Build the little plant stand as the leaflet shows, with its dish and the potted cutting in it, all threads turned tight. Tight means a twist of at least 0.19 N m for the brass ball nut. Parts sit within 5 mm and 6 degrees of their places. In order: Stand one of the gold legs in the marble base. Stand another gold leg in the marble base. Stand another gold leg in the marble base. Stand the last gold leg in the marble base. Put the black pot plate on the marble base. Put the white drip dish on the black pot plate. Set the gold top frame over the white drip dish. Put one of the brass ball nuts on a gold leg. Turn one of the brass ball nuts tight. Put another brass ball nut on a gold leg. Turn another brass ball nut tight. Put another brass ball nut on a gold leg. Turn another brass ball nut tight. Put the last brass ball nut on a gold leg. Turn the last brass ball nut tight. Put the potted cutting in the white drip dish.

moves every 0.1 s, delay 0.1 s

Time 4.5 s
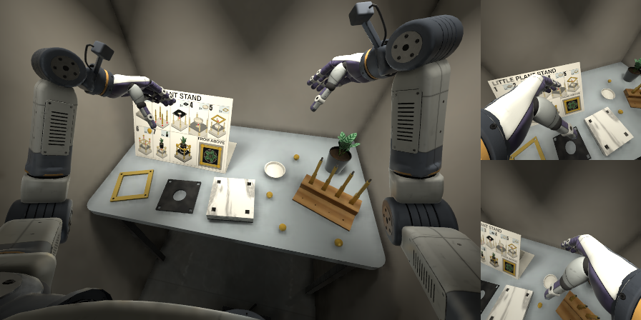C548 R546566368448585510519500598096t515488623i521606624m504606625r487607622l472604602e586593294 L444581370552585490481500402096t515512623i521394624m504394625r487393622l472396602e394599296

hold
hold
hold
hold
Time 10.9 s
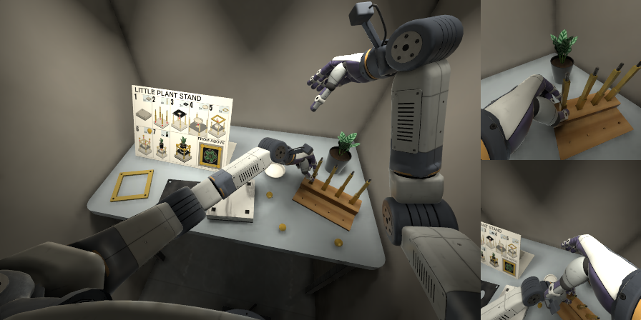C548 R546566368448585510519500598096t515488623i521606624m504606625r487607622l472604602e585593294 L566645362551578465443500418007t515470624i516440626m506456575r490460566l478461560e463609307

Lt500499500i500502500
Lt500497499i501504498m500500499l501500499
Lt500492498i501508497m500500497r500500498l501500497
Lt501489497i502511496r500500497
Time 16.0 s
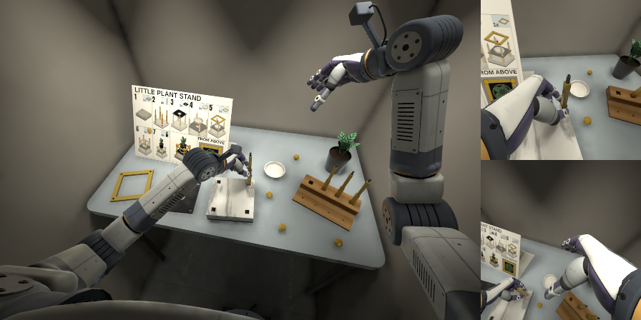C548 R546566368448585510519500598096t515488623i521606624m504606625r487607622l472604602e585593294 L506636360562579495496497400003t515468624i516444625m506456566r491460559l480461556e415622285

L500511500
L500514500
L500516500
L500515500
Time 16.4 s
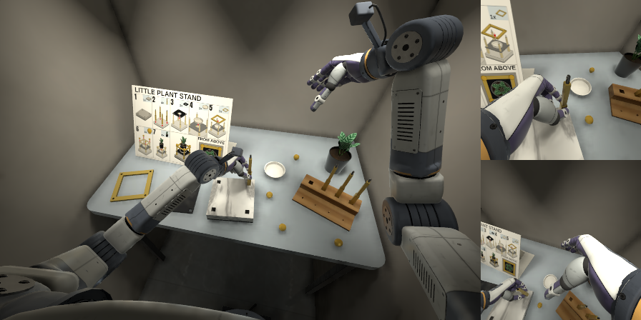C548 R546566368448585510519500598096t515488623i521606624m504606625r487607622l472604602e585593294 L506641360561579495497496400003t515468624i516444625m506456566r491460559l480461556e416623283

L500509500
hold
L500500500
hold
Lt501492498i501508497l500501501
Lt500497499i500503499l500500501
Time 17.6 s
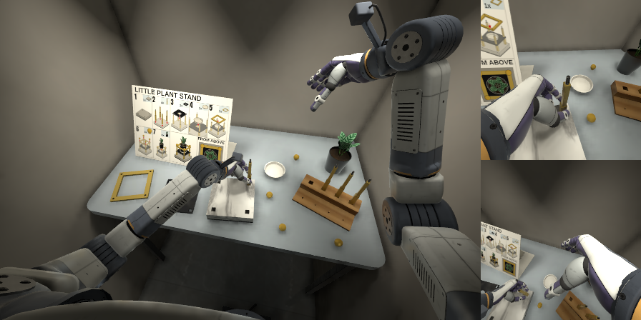C548 R546566368448585510519500598096t515488623i521606624m504606625r487607622l472604602e585593294 L506645360561579495497496400013t515474624i515437625m506456566r490460559l479461557e416623282

Li500498500m500501503r500500502l500500502
Lm500500502r500500502
Lm500500502
Lm500499502r500500502
L499499500
hold
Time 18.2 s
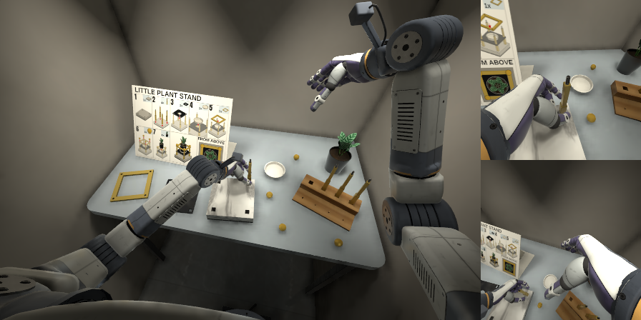C548 R546566368448585510519500598096t515488623i521606624m504606625r487607622l472604602e585593294 L506645360561579495497496400019t515478624i515429625m506458572r491461564l478461560e416623282

Lm500499501r500499501
Lm500499501
Lm500499501
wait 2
L494492501
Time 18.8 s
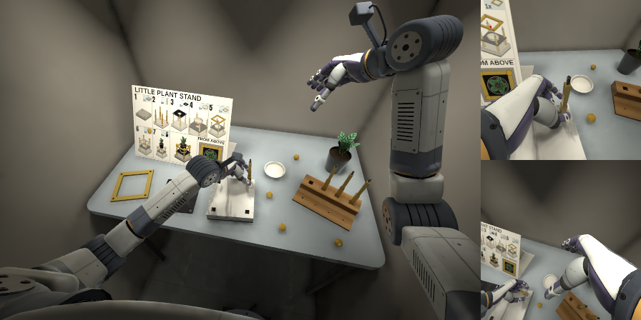C548 R546566368448585510519500598096t515488623i521606624m504606625r487607622l472604602e585593294 L506644360561579495497496400020t515478624i515429625m507457574r491460566l478461560e416623282

L487483501
L483478501
L482475501
L484466502500502499500
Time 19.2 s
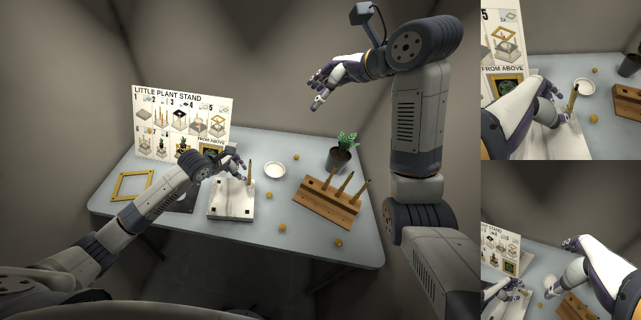C548 R546566368448585510519500598096t515488623i521606624m504606625r487607622l472604602e585593294 L500636361561579495497496400020t515477624i515429625m507457574r491460566l478461560e411620284

L490458501500504499500
L507457499500507500500
L525462498501509500500
L541475498501509500500
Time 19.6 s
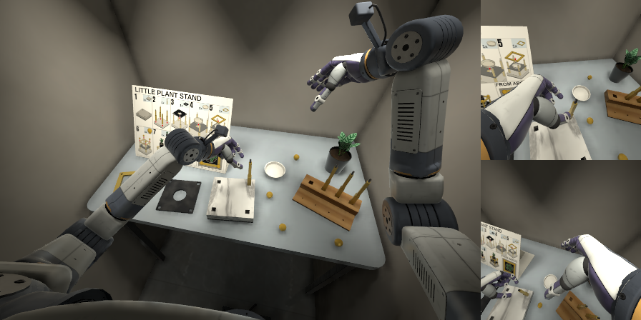C548 R546566368448585510519500598096t515488623i521606624m504606625r487607622l472604602e586593294 L500620360561579491490496401020t515477624i515429625m507457574r491460566l478461560e409616289

L549487499500509500500
L552497500500510500500
L552503500501510500500e536497519
L551508500501509499500e535497515
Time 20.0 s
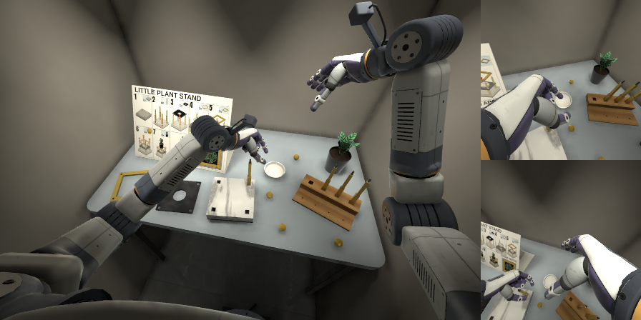C548 R546566368448585510519500598096t515488623i521606624m504606625r487607622l472604602e585593294 L520616360559579483476497403020t515477624i515429625m507457574r491460566l478461560e422614300

L550511501501509499500
L551514501501509499500
L550516501501509500500
L549519500501509500500
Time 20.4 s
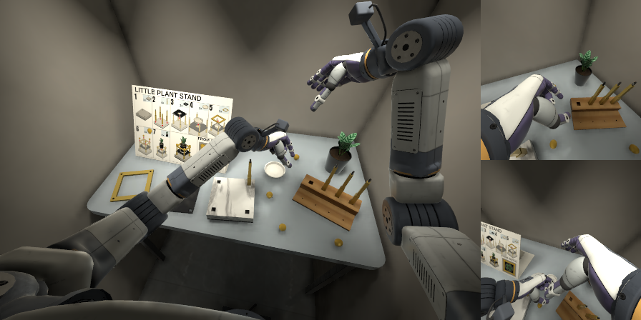C548 R546566368448585510519500598096t515488623i521606624m504606625r487607622l472604602e585593294 L542621360557578475463498407020t515477624i515429625m507457574r491460566l478461560e438613306

L548521500501509499500
L546524500501509499500
L542524500501509499500
L533521499501507499500
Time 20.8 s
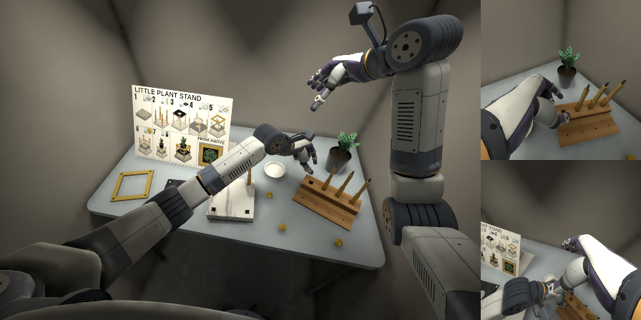C548 R546566368448585510519500598096t515488623i521606624m504606625r487607622l472604602e585593294 L562630359553579468449499414020t515477624i515429625m507457574r491460566l478461560e455610308

L522517498501506499500e517492503
L510510498e506494504
L502503500
L500501500
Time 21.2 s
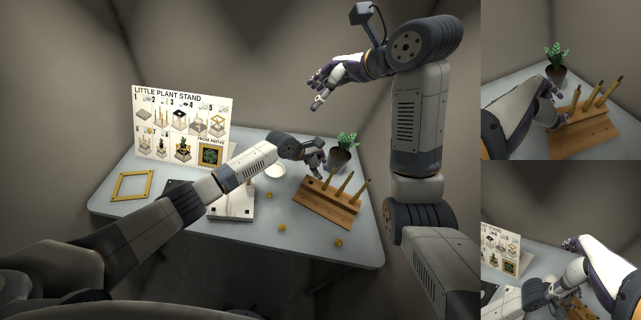C548 R546566368448585510519500598096t515488623i521606624m504606625r487607622l472604602e585593294 L570636359551578465443500418020t515477624i515429625m507457574r491460566l478461560e463607309

hold
L501501499
L504506497500501500500e501498502
L508513494e502496503
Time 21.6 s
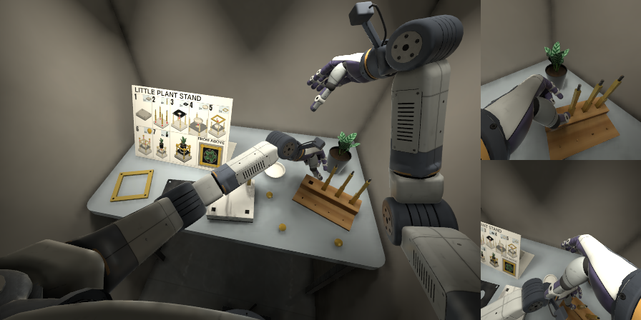C548 R546566368448585510519500598096t515488623i521606624m504606625r487607622l472604602e585593294 L570636358551578465443500418020t515477624i515429625m507457574r491460566l478461560e463607309

L510515494e503495504
L510515494e503495503
L509513494e504496502
L507511495e504498501
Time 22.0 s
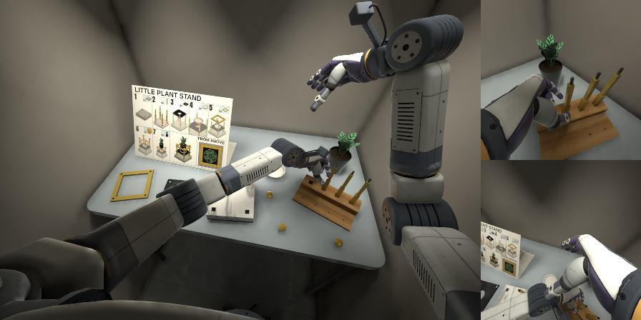C548 R546566368448585510519500598096t515488623i521606624m504606625r487607622l472604602e585593294 L575643355551578465443500418020t515477624i515429625m507457574r491460566l478461560e465604311

L503507497
hold
L500500500
hold
Lt500495500i500505500
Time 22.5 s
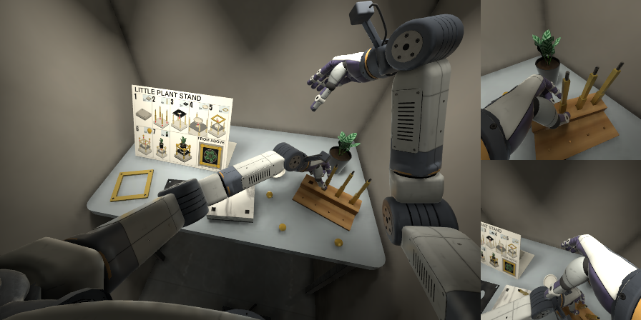C548 R546566368448585510519500598096t515488623i521606624m504606625r487607622l472604602e585593294 L576645355551578465443500418020t515477624i515429625m507457574r491460566l478461560e465604311

hold
Lt500495500i500505500
Lt500496500i500505500
Lt500496500i500505500
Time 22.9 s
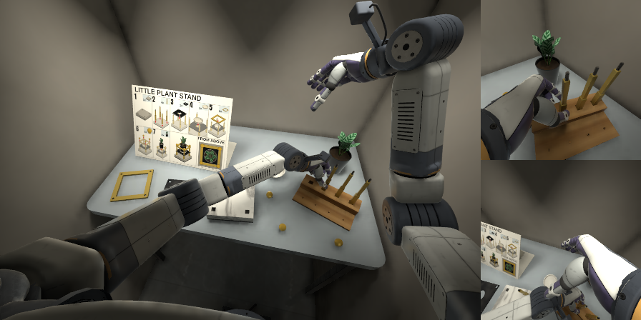C548 R546566368448585510519500598096t515488623i521606624m504606625r487607622l472604602e585593294 L576645355551578465443500418012t515472624i515434625m507457574r491460566l478461560e465604311

Lt500496500i500505500
Lt500496500i500505500
Lt500496500i501505500
Lt500496500i501505500
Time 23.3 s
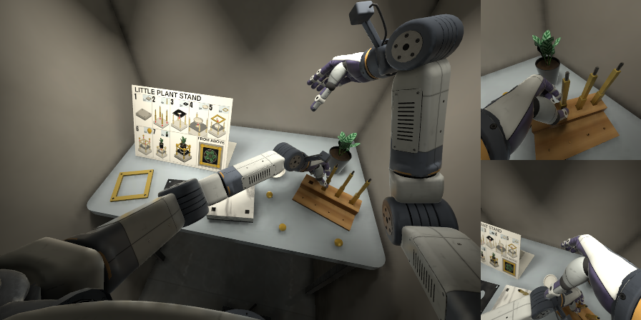C548 R546566368448585510519500598096t515488623i521606624m504606625r487607622l472604602e585593294 L576645355551578465443500418005t515468624i515440626m507457574r491460566l478461560e465604311

Lt500498499i500503499
Lt501494498i501507498m500500499r499500499l500500499
Lt501490497i502510496m500500497r499500497l501500497
Lt501488496i502511496r500500497
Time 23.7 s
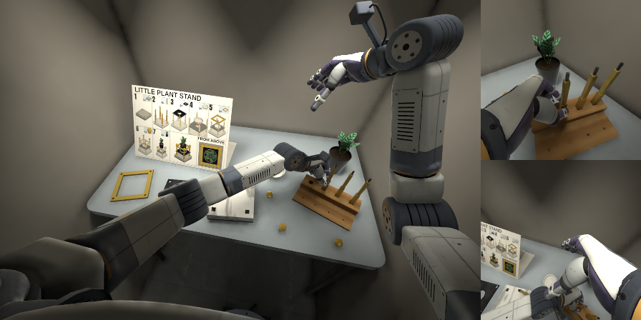C548 R546566368448585510519500598096t515488623i521606624m504606625r487607622l472604602e585593294 L576645355551578465443500418003t515467624i516442626m507456573r490460565l478461559e465604311

Li501511496m500500497r500500497l501499497
Lm500500497r500500497l501499498
Lm500500497l500500498
Lm500500497r500500497l500500498
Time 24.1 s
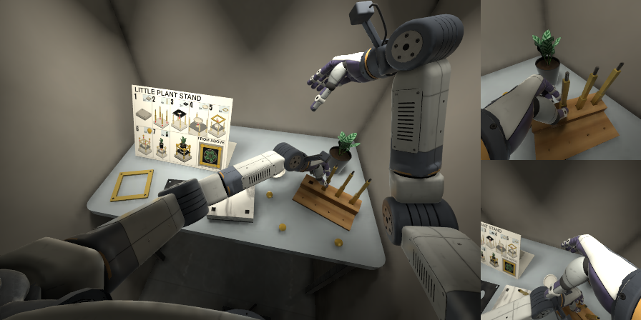C548 R546566368448585510519500598096t515488623i521606624m504606625r487607622l472604602e585593294 L576645355551578465443500418002t515466624i516442625m507456569r490460561l479460555e465604311

Li502511496m500500497l501501501
hold
hold
hold
Ll501501501
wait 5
L500491500e497493506
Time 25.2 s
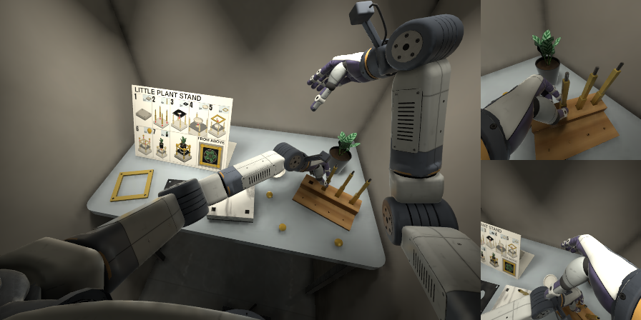C548 R546566368448585510519500598096t515488623i521606624m504606625r487607622l472604602e585593294 L576645355551578465443500418002t515466624i516442625m507456566r490460559l480462556e465604311

L500482500e493487511
L500477501e494488511
L500480500e496492508
L499487500
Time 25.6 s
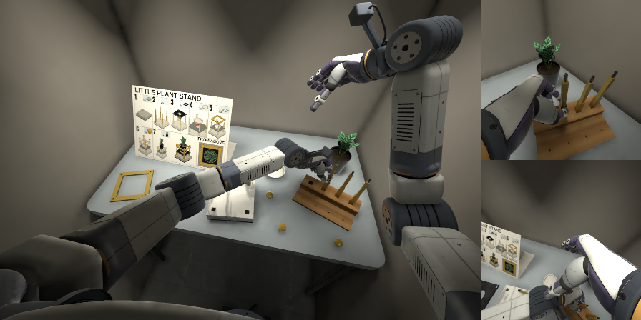C548 R546566368448585510519500598096t515488623i521606624m504606625r487607622l472604602e585593294 L576639355551578465443501418002t515466624i516442625m507456566r490460559l480462556e464601314

hold
hold
hold
L493491497500498500500
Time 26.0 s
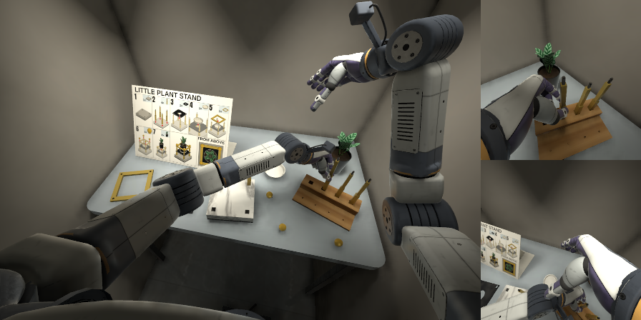C548 R546566368448585510519500598096t515488623i521606624m504606625r487607622l472604602e585593294 L576635355551578465443500418002t515466624i516442625m507456566r490460559l480462556e463600315

L482482493500494500500
L467481489500491500500
L455484485500490500500
L449489483499491500500
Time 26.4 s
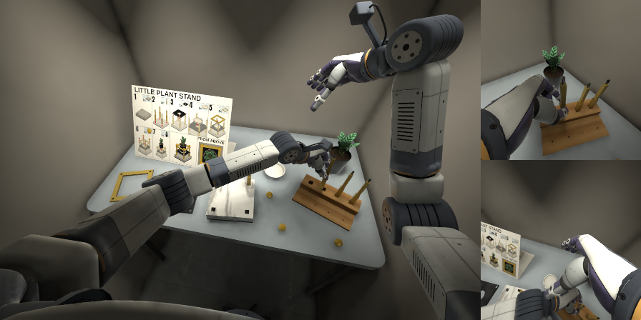C548 R546566368448585510519500598096t515488623i521606624m504606625r487607622l472604602e585593294 L568630352554579469449501414002t515466624i516442625m507456566r490460559l480462556e453602315

L448492482499491500500
L448496481499491500500
L449498482500491500500
L448501482500491500500e451506478
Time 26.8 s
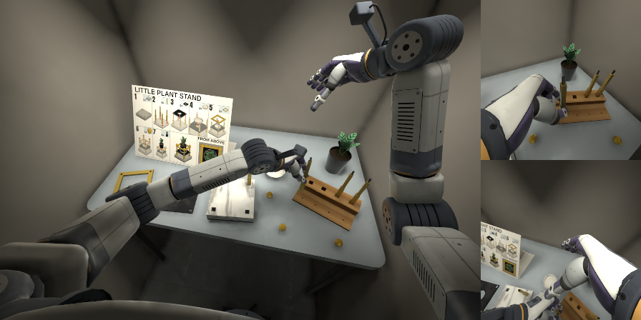C548 R546566368448585510519500598096t515488623i521606624m504606625r487607622l472604602e585593294 L547626345558578477462500407002t515466624i516442625m507456566r490460559l480462556e432608309

L447503481499491500500
L447505482499491500500
L448507482500492500500
L450511483500491501500
